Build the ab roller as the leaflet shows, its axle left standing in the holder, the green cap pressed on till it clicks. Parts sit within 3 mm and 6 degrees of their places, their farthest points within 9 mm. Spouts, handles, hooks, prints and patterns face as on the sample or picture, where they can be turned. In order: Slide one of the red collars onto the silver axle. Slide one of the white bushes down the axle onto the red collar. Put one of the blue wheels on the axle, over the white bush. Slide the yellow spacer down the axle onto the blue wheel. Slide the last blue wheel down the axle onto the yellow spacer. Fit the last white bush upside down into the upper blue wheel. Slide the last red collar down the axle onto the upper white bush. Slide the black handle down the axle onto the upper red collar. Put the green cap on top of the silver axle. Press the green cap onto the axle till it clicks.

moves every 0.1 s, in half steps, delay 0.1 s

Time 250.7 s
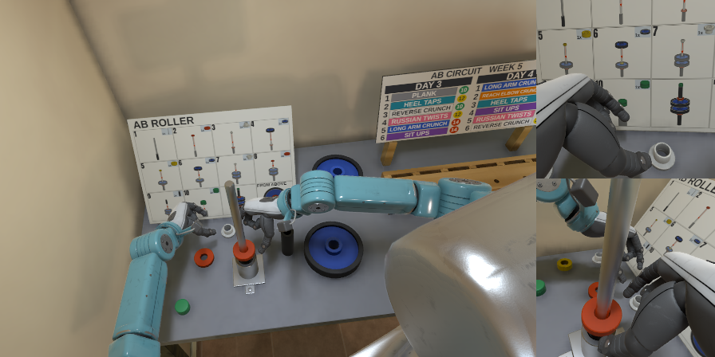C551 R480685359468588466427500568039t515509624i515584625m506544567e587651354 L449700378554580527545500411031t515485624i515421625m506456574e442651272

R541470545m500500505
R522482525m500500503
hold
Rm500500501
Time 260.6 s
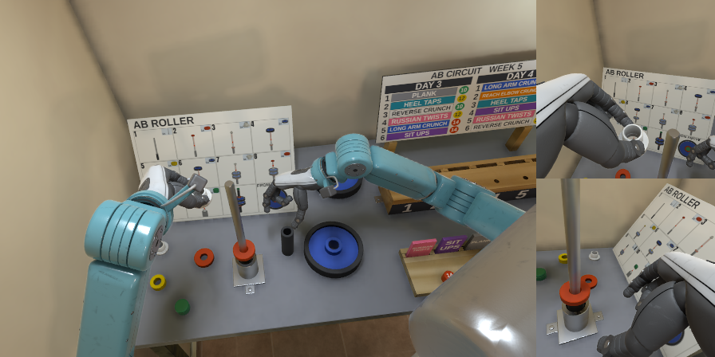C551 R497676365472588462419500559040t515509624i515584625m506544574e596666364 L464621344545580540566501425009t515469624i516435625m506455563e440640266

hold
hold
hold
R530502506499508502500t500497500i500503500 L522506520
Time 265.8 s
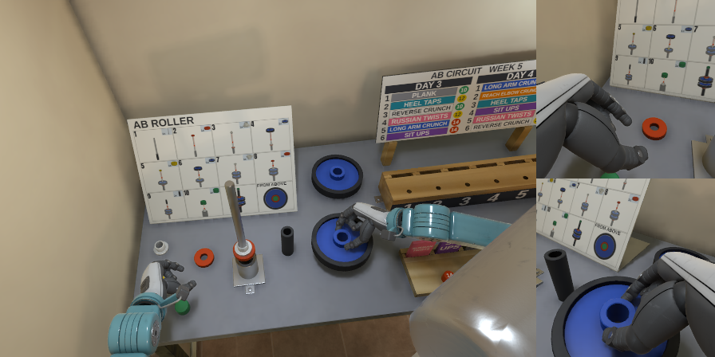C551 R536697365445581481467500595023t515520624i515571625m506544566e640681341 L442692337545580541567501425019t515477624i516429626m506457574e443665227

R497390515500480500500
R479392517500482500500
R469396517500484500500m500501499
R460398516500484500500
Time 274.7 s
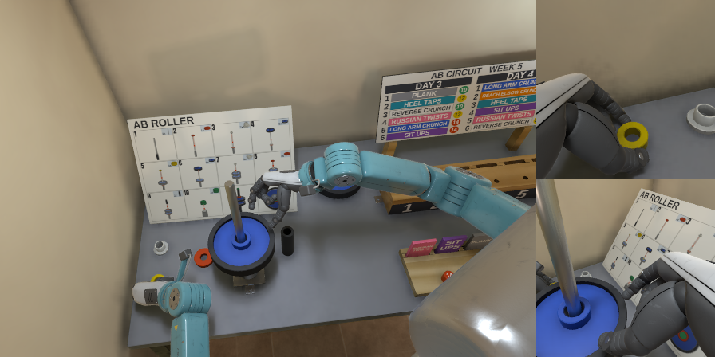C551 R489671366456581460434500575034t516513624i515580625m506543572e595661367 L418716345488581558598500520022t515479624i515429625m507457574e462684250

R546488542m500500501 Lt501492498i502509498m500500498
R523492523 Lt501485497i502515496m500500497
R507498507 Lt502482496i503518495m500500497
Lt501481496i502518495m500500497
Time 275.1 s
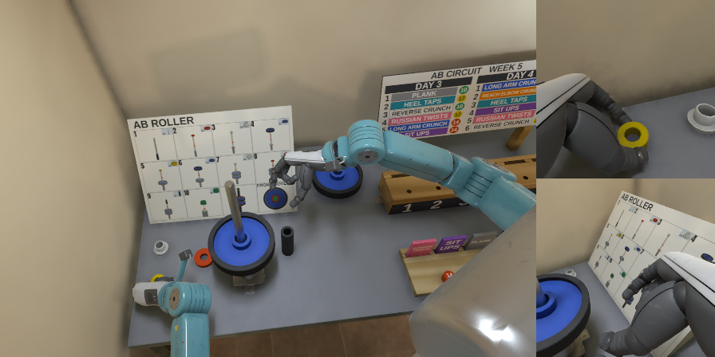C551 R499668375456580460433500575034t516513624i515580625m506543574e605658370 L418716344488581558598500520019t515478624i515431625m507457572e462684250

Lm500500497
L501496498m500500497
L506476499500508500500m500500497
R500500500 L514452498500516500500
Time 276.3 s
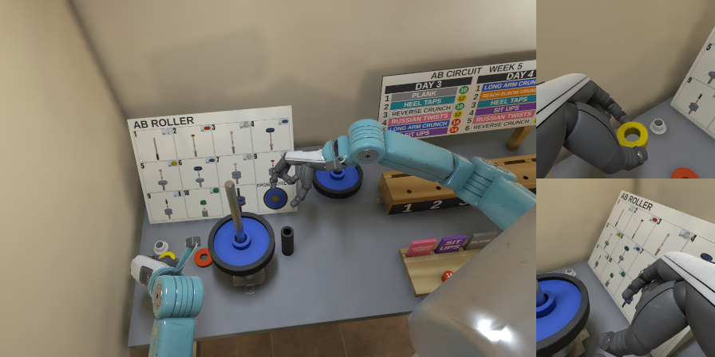C551 R499668375456581460433501575034t516513624i515580625m506543574e604658370 L434680342510581558599500483019t515477624i515431625m507456564e450674244

L543400498498530499500
L544400499498530499500
L545400502501530498500
L545402502501532498500
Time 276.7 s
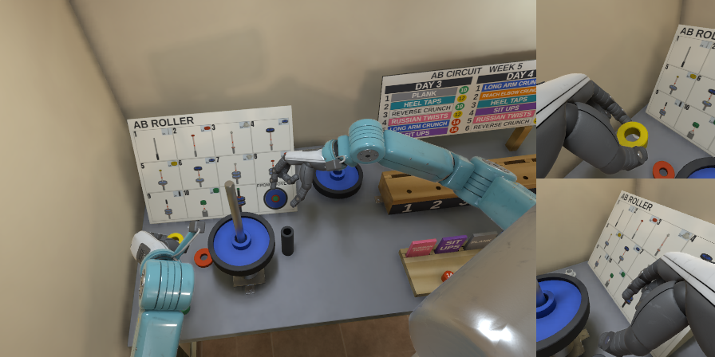C551 R499668375456581460433500575034t516513624i515580625m506543574e604658370 L445656342523581554591500460019t515477624i515431625m507456563e444663252

L547402503500532500500
L549402507500532500500
L551404511500534500500e486428544
L552410512500532500500e484422533
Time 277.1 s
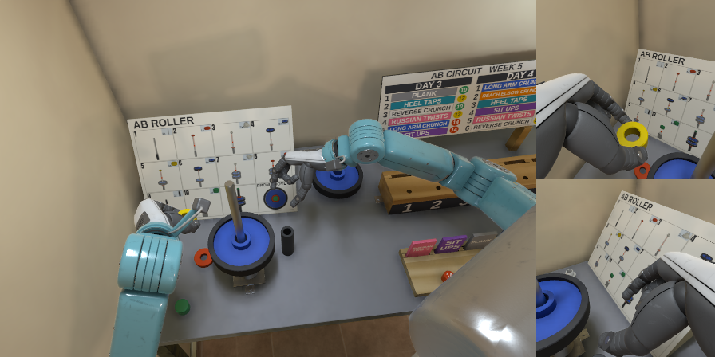C551 R499668375456581460433500575034t516513624i515580625m506543574e604658370 L455637342534581548581500442019t515477624i515431625m507456563e442655261

L545428509501526498500e488432524
L535448510501520498500e492448514
L518472505500512500500e495470507
Lt503482496m500499499e497490500
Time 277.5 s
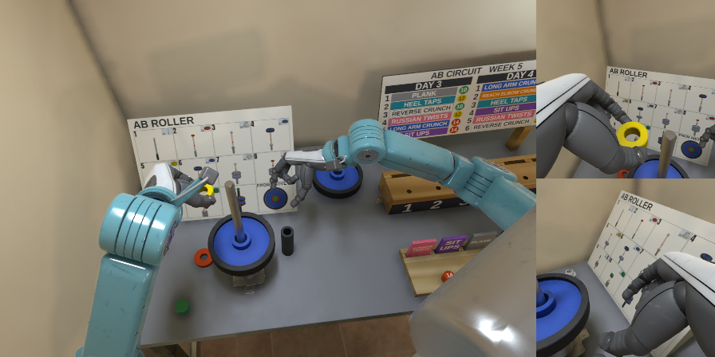C551 R499668375456581460433500575034t516513624i515580625m506543574e605658370 L465621345543581540567500426019t515477624i515431625m507456563e440639267

hold
L499500502501500498500
hold
R503502502t499498500i500503500 L503502502
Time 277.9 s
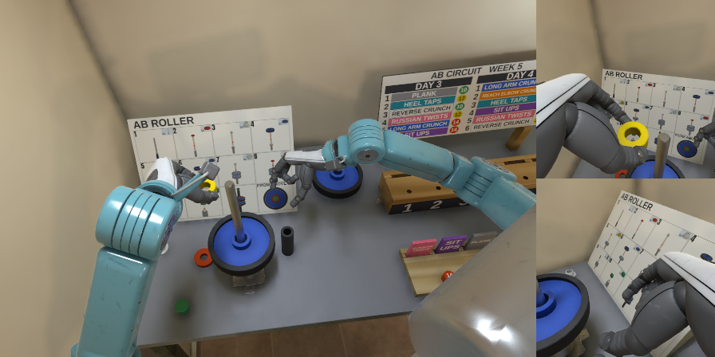C551 R499668375456581460433500575034t516513624i515580625m506543574e604658370 L465620344544581539566500425019t516477624i515431625m507455562e439639267

R520510517500506500500t499492500i500508500 L514504512
R540518533500516500500i500508500 L524504524
R560526547500526500500 L534506531
R572532555500532500500 L534508531
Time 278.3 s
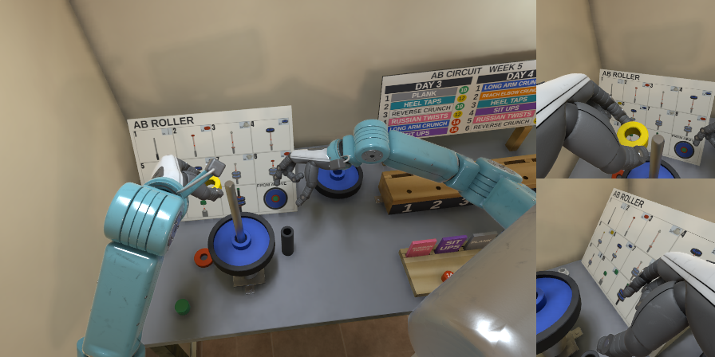C551 R505671380453581464439500580044t515506625i515587625m506543574e612660369 L469621348544581539566500425019t516477624i515431625m507455562e441639271

R575532557500536500500 L526508523
R574532559500538500500 L516506516
R574534559502538501500 L507512507
R575536560500536500500e560498481 L503518502
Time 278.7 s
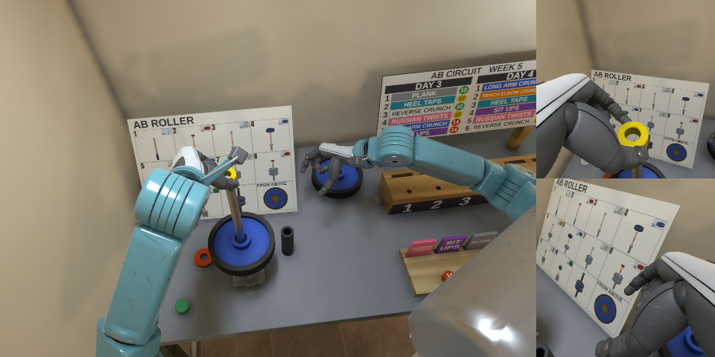C551 R521678393445580478463500593046t515505624i515588625m506543574e627662365 L474623352544581539566500425019t516477624i515431625m507455562e443640274

R575536560500536500500e554496482 L500520500
R576536563500538500500e547498482 L500522500
R573538563500538500500 L500536500
R570538561500538500500 L500552500
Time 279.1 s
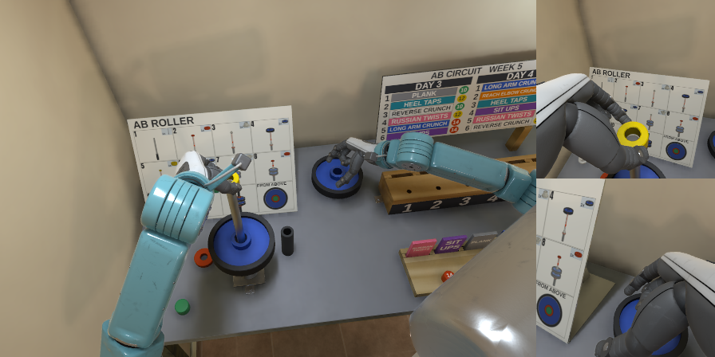C551 R537685407440580493489500599046t515505624i515588625m506543574e637662361 L474628353544581539566500425019t516477624i515431625m507455562e443644272

R560540554500536500500 L498576499
R547538548501534498500 L498594499
R529532535501530498500 L500604500
R514524522502522501500 L500604500
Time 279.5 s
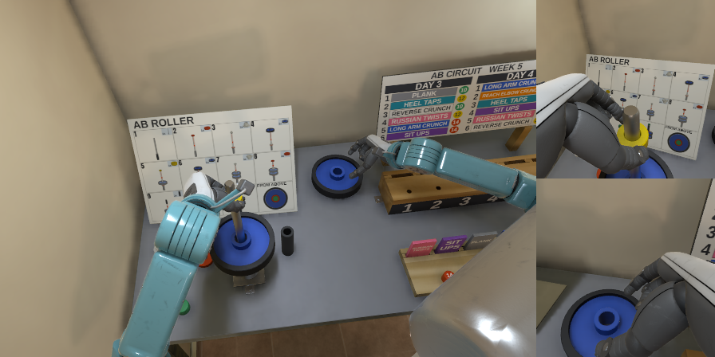C551 R548692418440580507512500599046t515505624i515588625m506543574e639664358 L474642352544581539566500425019t516477624i515431625m507455562e444652266

R505514511502512501500 L500604500
L500598500
L500578500
L500558500e506520475
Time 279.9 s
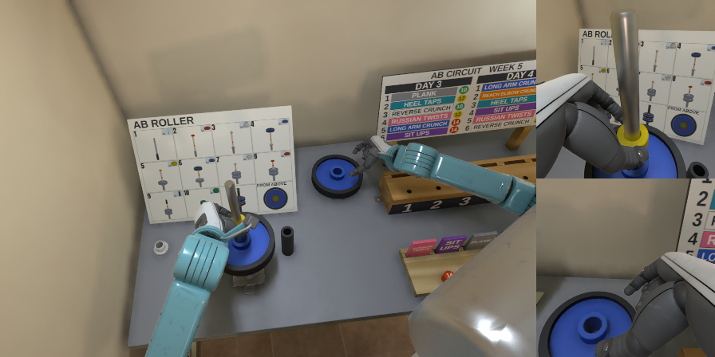C551 R550696421441580514523500597046t515505624i515588625m506543574e638666357 L474666352544581539566500425019t516477624i515431625m507455562e447667256

L500538500t501482496
L500526500
L500514500
hold
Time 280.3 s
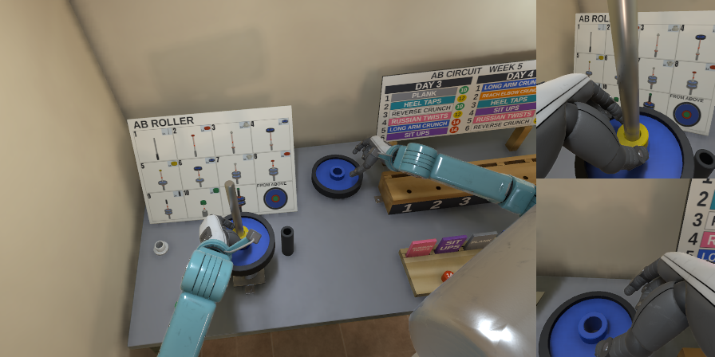C551 R550696421441580514523500597046t515505624i515588625m506543574e638666357 L474674352544581539566500425019t516477624i515431625m507455562e447668253

L498502499
hold
R497502500t500502500i500497500 Lt500486497i502514497
R491514503t500505500i500495500 L500500500t500495499i501505499
R481526506i500495500 Lt500501500i500499500
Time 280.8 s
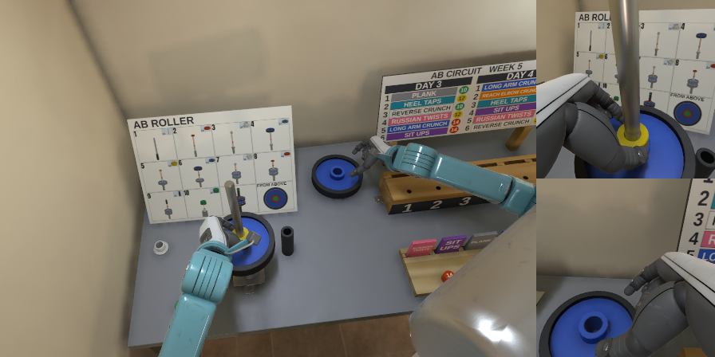C551 R549696421441580514523500597045t515505624i515587625m506543574e638666357 L474674352544581539566500425020t516478624i515431625m507455562e447668253

R473536508t500504500i500495500 L502498501t500502500i500499500
R468540507t500504500i500495500 Lt500502500i500498500
R471540507t500504500i500495500 Lt500502500i500498500
R477534506i500495500e473512501 L497498498t500505500i500494500m500501502
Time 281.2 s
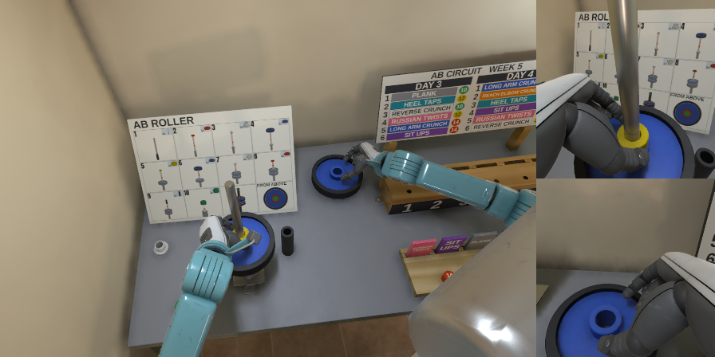C551 R543704423441580514523500597036t515511624i515581625m506543574e632671357 L474674352544581539567500425023t515480624i515429625m507455562e447668253

R482524505t500503500i500495500 L484490489t500504500m500502506
R488516504t500504500i500495500 L467482474m500502507
Ri500495500 L442480454500504500500m500501507
Rt501504500i500495500 L420488444500506500500m500500506
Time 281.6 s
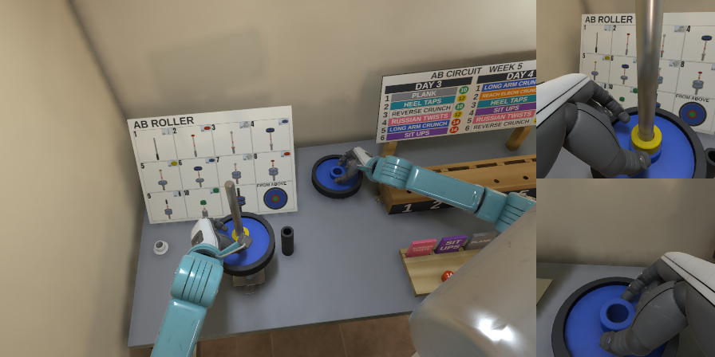C551 R540709424441580514523500597029t515515624i515575625m506543574e627673357 L469671349544581539566500425029t515484624i515423625m507457568e446667250

Rt501504500i500498500 L411512445500506500500m500500505
Rt500505500i500501500 L413540457
Rt500502500i500497500 L425570475500498500500
Rt500509499i501489498m500500498 L441588490500494500500
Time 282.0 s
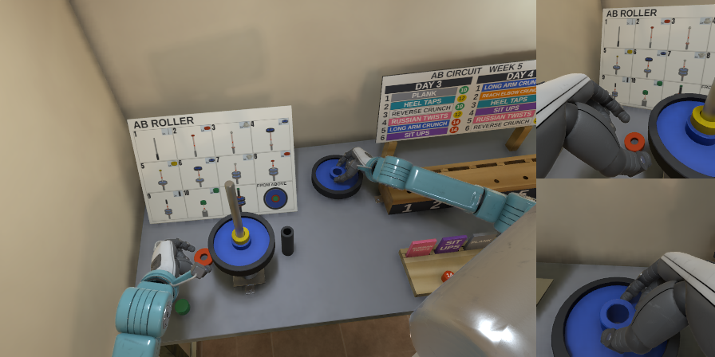C551 R540709423441580514523500597026t515518625i515574626m506543574e627673357 L451676338545581538564500423029t515484624i515423625m507457574e441662233

Rt501514497i502481496m500500497 L458584497500494500500
Rt501517496i502480495m500500497 L470566498
Rt501519496i502480495m500500497 L484536499500498500500
Rm500500497
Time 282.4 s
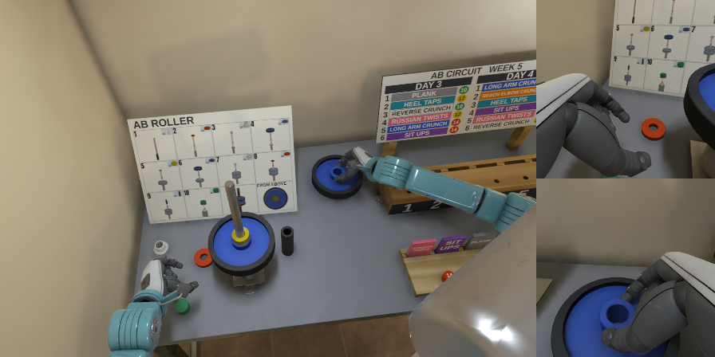C551 R540709424441580514523500597023t515519624i515570625m506543571e627673357 L442692337544581539566500425029t515484624i515423625m507457574e443666228

Rm500500497 L500500500
Rm500500497
hold
Rt502520496m500500497
hold
Rm500500497
hold
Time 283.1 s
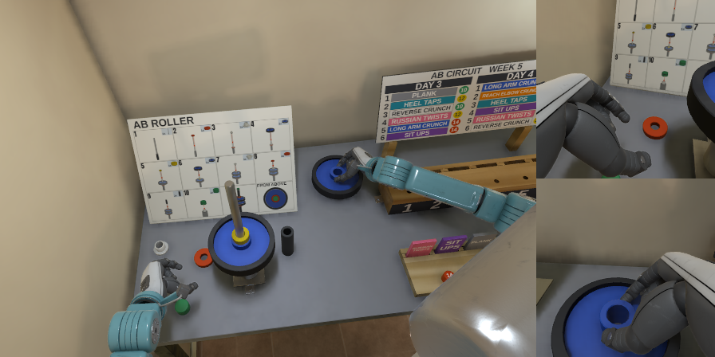C551 R540709424441580514523500597023t515518624i514570625m507544564e627673357 L442692337544581539566500425029t515484624i515423625m507457574e444666228

hold
R499472494498494499500t501520496m500501499
R496440488498486499500
R490412479502478501500 L501498498
R485404465500474500500
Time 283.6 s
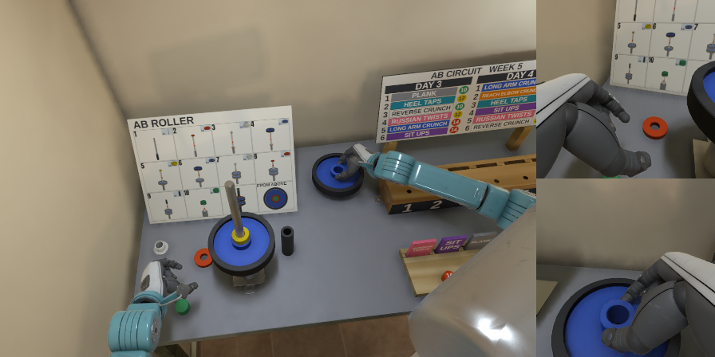C551 R540701422441580510516500599024t514518624i514570625m507544563e630669359 L442692337544581539566500425029t515484624i515423625m507457574e444666228

R478402458500474500500e514458525
R472406453499476502500e504460525
R467408450499476502500
R464408450500476500500 L500500500
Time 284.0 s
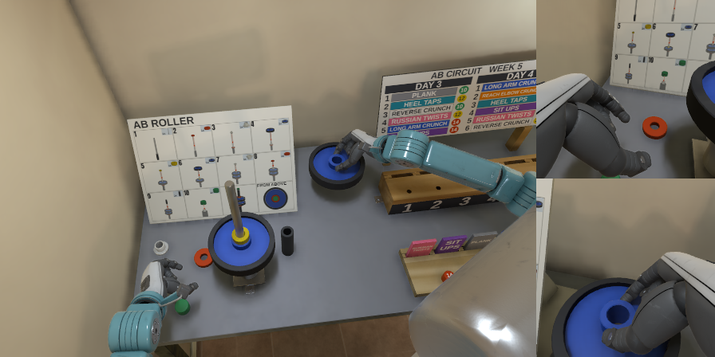C551 R535683413440580500500500600024t514518624i514570625m507544563e631662363 L442692337544581539566500425029t515484624i515423625m507457574e444666228

R461412451500478500500
R455414452500478500500
R453414452500478500500
R450414456500478500500
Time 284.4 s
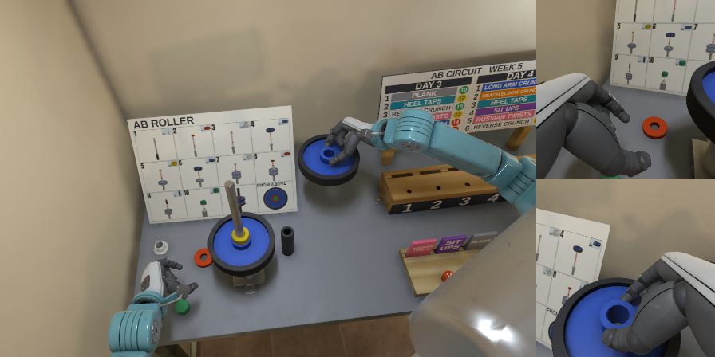C551 R526662401441580489481499598024t514518624i514570625m507544563e622655369 L442692337544581539566500425029t515484624i515423625m507457574e444666228

R448416456499476502500
R445416457499476502500
R443416460500478500500
R441416462500478500500e430448517
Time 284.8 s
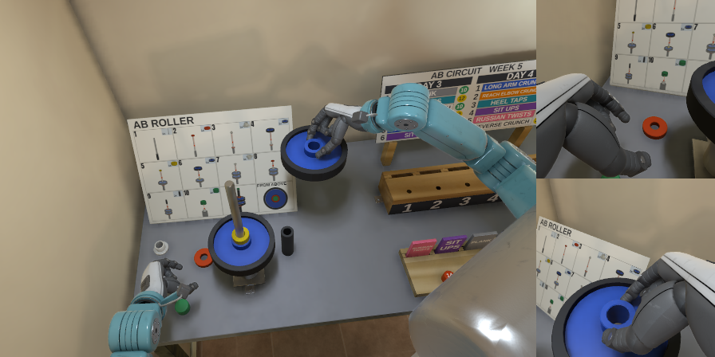C551 R514644391443580479465500594024t514518624i514570625m507544563e608647374 L442692337544581539566500425029t515484624i515423625m507457574e444666228

R440416463500478500500e429444511
R438416467500478500500e426442505
R437418468499478502500e425442499
R438422469500480503500e431442494
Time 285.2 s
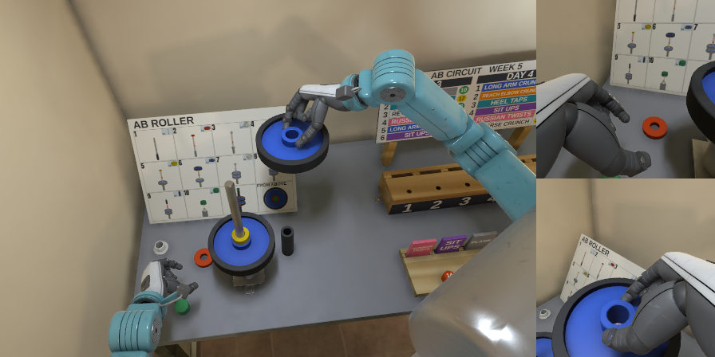C551 R501626383448580470450500586024t514518624i514570625m507544563e592635375 L442692337544581539566500425029t515484624i515423625m507457574e444666228

R450434477502484501500
R463450484502488501500
R481474492
R494492498499498502500
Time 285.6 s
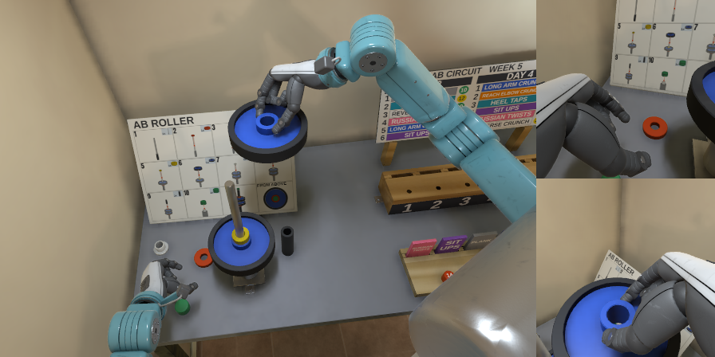C551 R492613378451580465440499580024t514518624i514570625m507544563e583626374 L442692337544581539566500425029t515484624i515423625m507457574e444666228

hold
hold
R488500479 L492504504500492500500t500501500i500498500
R470500455 L484510509503484500500
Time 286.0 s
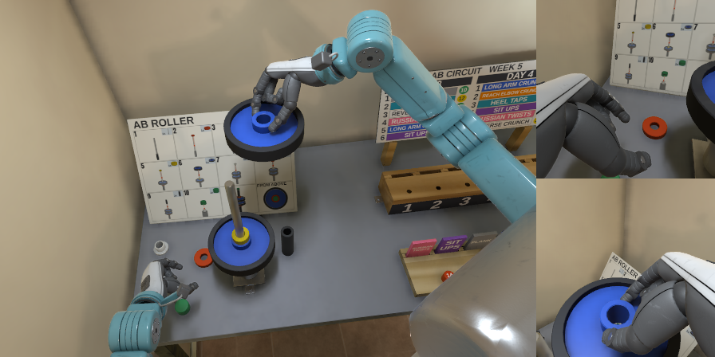C551 R491613378451579464440500580024t514518624i514570625m507544563e582626373 L442692337544581540567500426029t515484624i515423625m507457574e444667228

R455502432 L475518514507476497500
R447504419 L468522522509468497500
R448506420 L464524531509464497500
R456508430 L463526533507464497500
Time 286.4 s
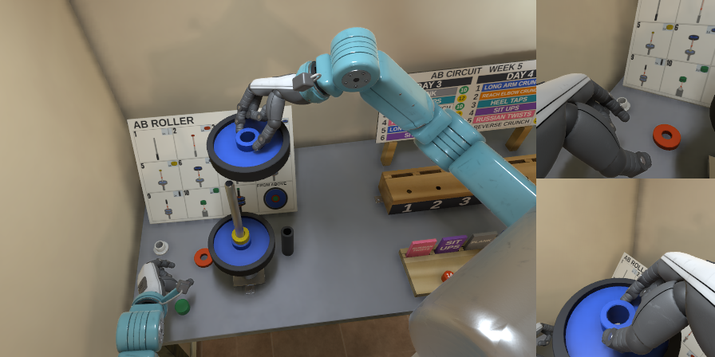C551 R483614365451579464440499580024t514518624i514570625m507544563e575626371 L437695341538578549578502438031t515485624i515421625m507457574e447671230

R467506450 L461522531507462497500
R478504468500500500500 L463518528507462497500
R490510486 L467514526507462497500e530528541
R497518493 L468512524506462499500e529526542
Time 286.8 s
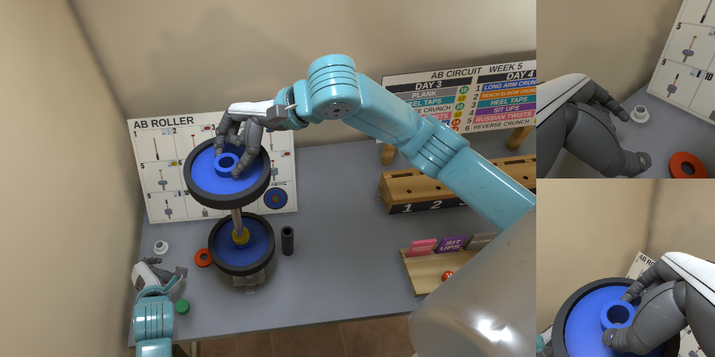C551 R475616353451580464440499580024t514518624i514570625m507544563e567626366 L427700349523574563593502464031t515485624i515421625m507457574e455680240

R500524500 L471510524506462499500e534524546
R502528501 L472506522506462499500e536522547
R502544501 L474504521506462499500e535516548
R500568500 L477506518506464499500
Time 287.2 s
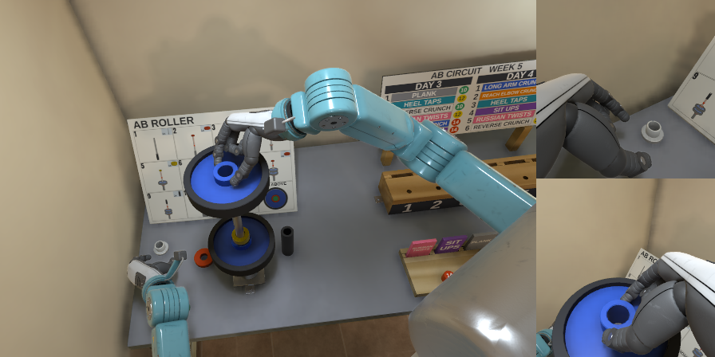C551 R475621353451580464440499580024t514518624i514570625m507544563e569631367 L420702354505571570600501491031t515485624i515421625m507457574e462684250

R500592500e525558506 L484506516506470499500
R502606501 L490504510506478499500
R502612501 L497502505503488500500
R500610500
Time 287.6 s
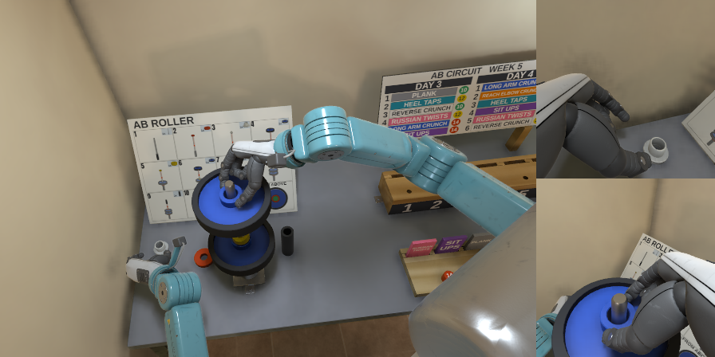C551 R475642353451580464440499580024t514518624i514570625m507544563e574645367 L417703357492568573599500511031t515485624i515421625m507457574e467686256

R500592500
R501568498 L500500500
R503546500
R502530501
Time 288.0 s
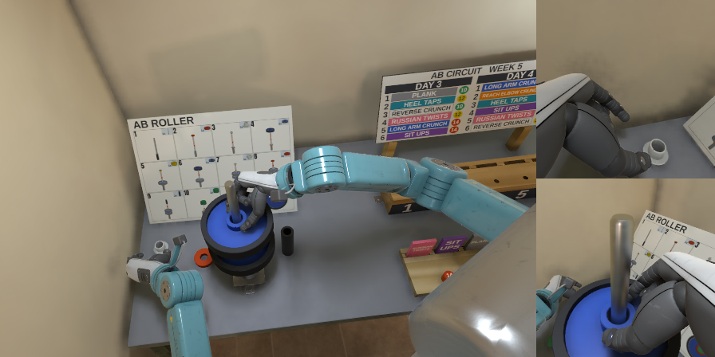C551 R475659353451579464440499580024t514518624i514570625m507544563e578653366 L417703357491568573599500512031t515485624i515421625m507457574e467686256

R500516500
R500504500
hold
hold
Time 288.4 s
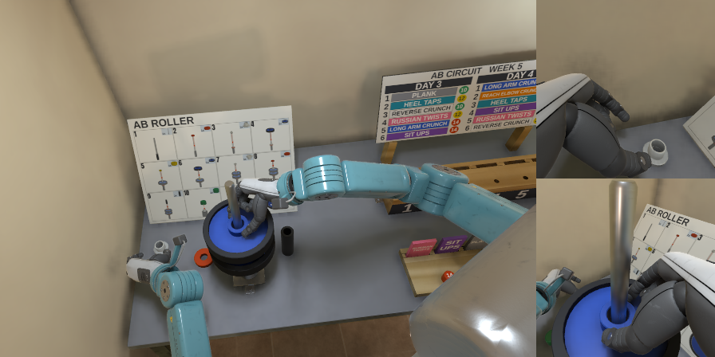C551 R475662353451579464440499580024t515518624i514570625m507544563e579656365 L417703357492568573599500512031t515485624i515421625m507457574e467685256

Rt501515497i503486497 L498512510502500501500t500497500i500503500
R500498500t500505499i501495499 L497524522504500501500t500495500i500505500
Rt500499500i500501500 L497532532506500499500i500505500
Rt500499500i499501500 L496536537507500500500t500496500i500505500
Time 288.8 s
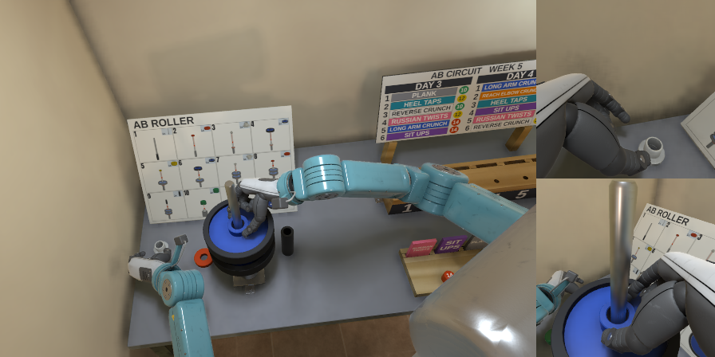C551 R475662353451580464440500580025t515517624i515571625m507544563e579656365 L416707361492566574599500512025t515481624i515425625m507457574e468685259

Rt500498500i499502500 L498534535t500496500i500505500
R502498504t500498500i500502500 L498528530i500505500
R517488514t500495500i500507500m500500502e516488511 L498518523t500496500i500505500
R534476531500498500500t500495500i500508500m500499506 L499514516t500496500i500505500
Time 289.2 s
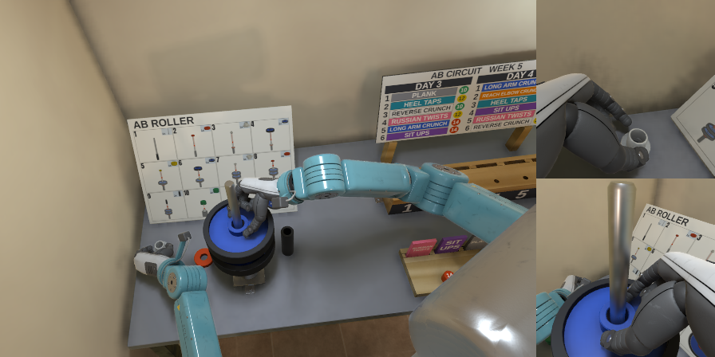C551 R476662354451580464440500580029t515515624i514573625m507544563e579656365 L416713367491565576599500511019t515478624i515430625m507457574e470684265

R553470554500496500500t501498500i501506500m500498507 Lt500496500i500505500
R563474573500494500500m500499507 Lt500496500i500505500
R559496587500492500500m500500505 Lt500496500i500505500
R545524592t500501500m500501504 Lt499496500i500505500
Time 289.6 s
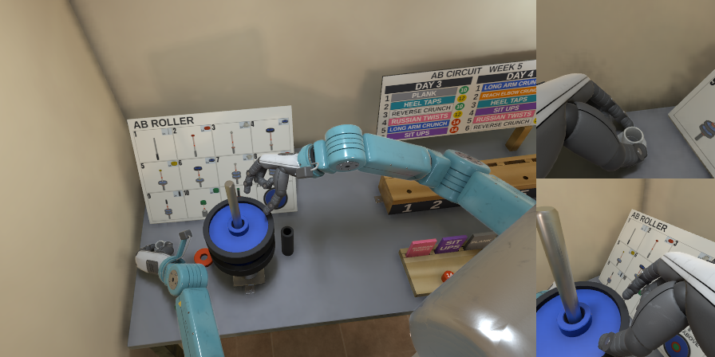C551 R488657369453580463437499578034t515512624i515580625m507543572e593652371 L416714369491565576599500512012t516474624i515436626m507457574e471683267

R524556585500500500500 Lt500496499i501505498
R505578569500506500500 Lt501486496i502515495m500500498
R493582551500508500500 Lt502476491i504523490m500500497
R492568536500506500500 Lt503473490i505525489
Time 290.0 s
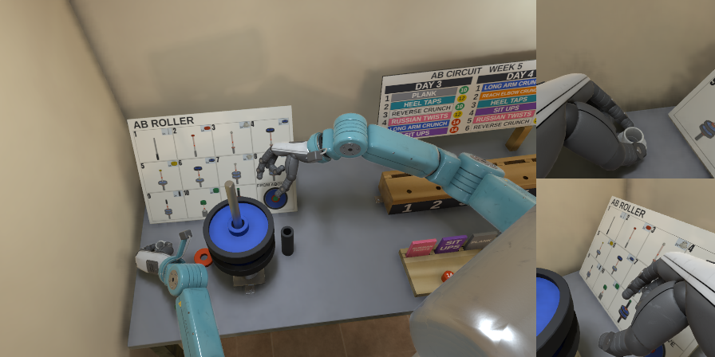C551 R491671384452579463439500579034t515513624i515580625m507544574e598657370 L416714369491565576599500512010t515472624i515438625m507457573e471683267

R493540520 Lt503473490i505526489m500500497
Re502500501 Lm500500497
Lm500500497
R500498500500502500500 Lm500500497
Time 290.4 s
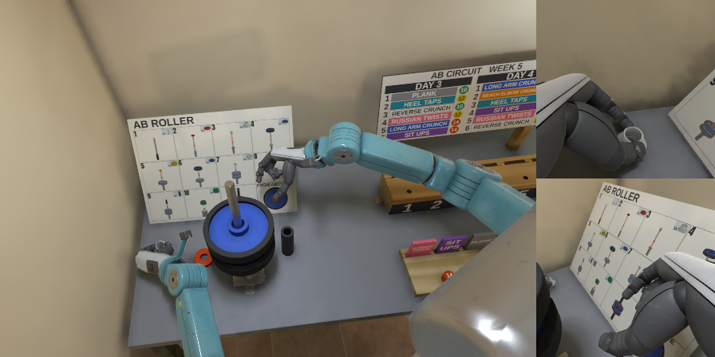C551 R490676387451579464440499580034t515513624i515580625m506544574e597659369 L416714369491565576599500512009t515471624i515438625m507457570e471683267

hold
Lm500500497
R500498497t500497500i500503500 L500498500
R496482495498502506500t500494500i500506500 L504490498503500495500m500500497
R493462493494504515500 L509480497505500486500
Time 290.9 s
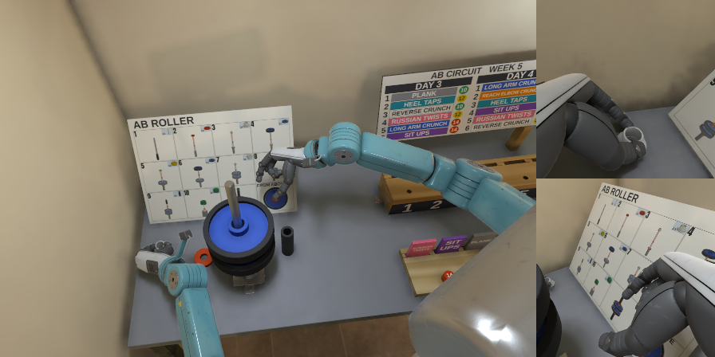C551 R490676387451579464440499580036t515512624i515582625m506544574e597658369 L416713369492565576599499512009t516471624i515438625m507456566e471684266

R492448490490506525500 L515474496507502476500
R492440487487506532500 L521468498510502468500m500499498
R493438485486508537500 L528466498510504465500e488498489
R491436484486508537500 L534462497511504464500e488496489
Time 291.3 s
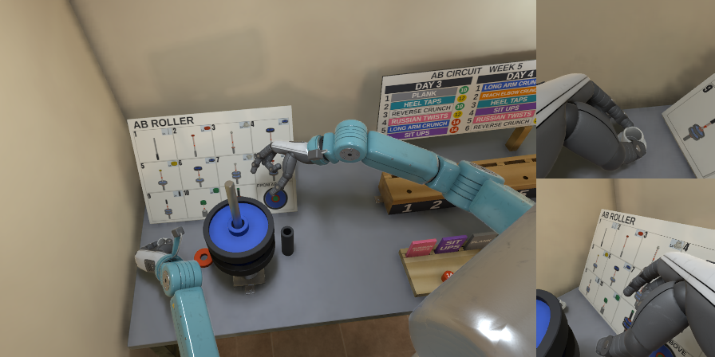C551 R487664384435565461445494583043t515507624i515586625m506544574e600662368 L420707368504560580597480510009t516471624i515438625m507456563e469684264

R490436483485508536500 L534458497511504464500
R488436482485508536500 L534456497511504464500
R490436483486508537500 L536454498511504464500
R488436482486508537500 L536452498511502464500
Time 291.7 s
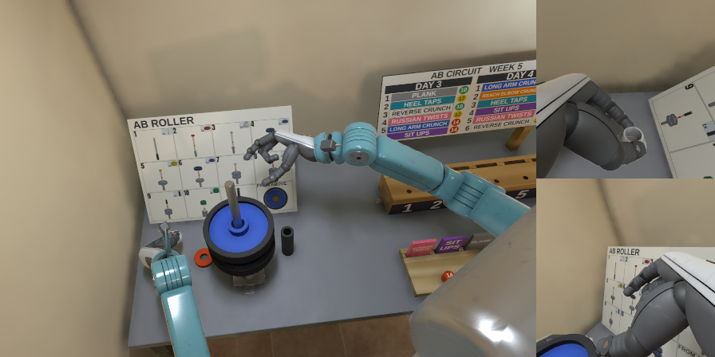C551 R485651381420544460451490587043t515507624i515586625m506544574e600665365 L427699367519552583590457506010t516471624i515438625m507455563e468683263

R487438481485508536500 L533448498511502464500
R485440480485508536500 L531444497511504464500
R485442480486510537500 L531442497511504464500
R483446479486510537500e455536456 L530440499511504464500e494490513
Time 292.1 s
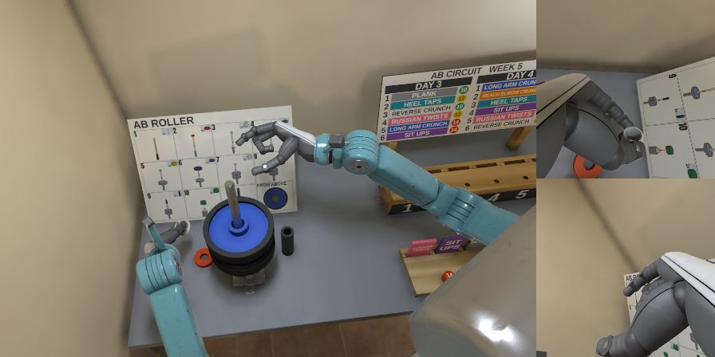C551 R482634377408514462461487591043t515507624i515586625m506544574e592675357 L436686367535535587573432499010t516471624i515438625m507455563e468682266

R479450481486508537500e455528459 L527438499511504464500e481484506
R477454481486508537500e448526452 L526438498511502464500e479482505
R474462482485508536500 L526436498509502462500
R473470483486508534500 L523434499511504464500
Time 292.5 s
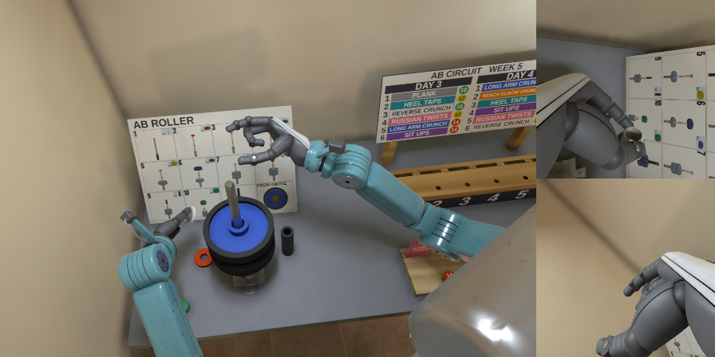C551 R478624373406488468469487594043t515507624i515586625m506544574e585679350 L442674367543520588555417492010t516471624i515438625m507455563e466680267

R475480487489508529500e444518434 L522432500511504464500e485482511
R480488491491506523500e462510454 L520432499511502464500e483480507
R489494495 L518432498510502465500e491484513
R497498498498502503500 L518432498511504464500e492484514
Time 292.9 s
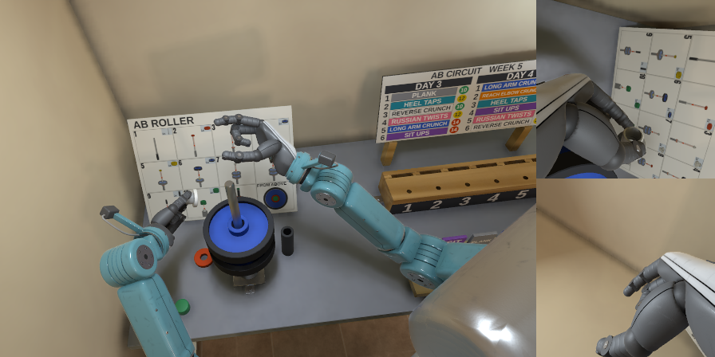C551 R472618370410464475477490597043t515507624i515586625m506544574e573683336 L447657366547498588527405484010t516471624i515438625m507455563e463676271

L517432500511504464500e487482508
L514432498511502464500
L514432498511502464500e497486515
L514432500512504465500e492486509
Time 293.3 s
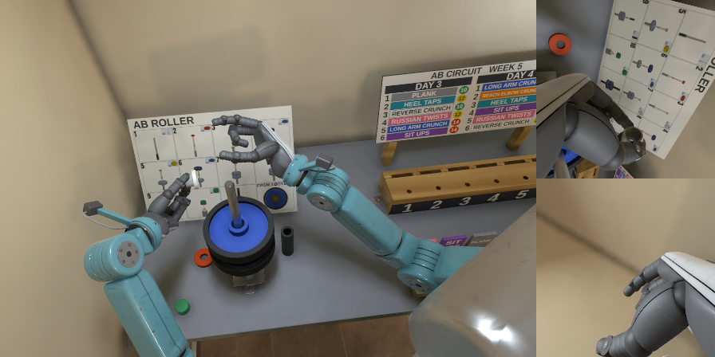C551 R472618370410464475477490597043t515507624i515586625m506544574e572683335 L450641366546479586500403476010t516471624i515438625m507455563e462672273

L514432500512504465500e493486510
L514432498511502464500e496488509
L514434498511502464500e495490507
L511438498511502466500e499490509
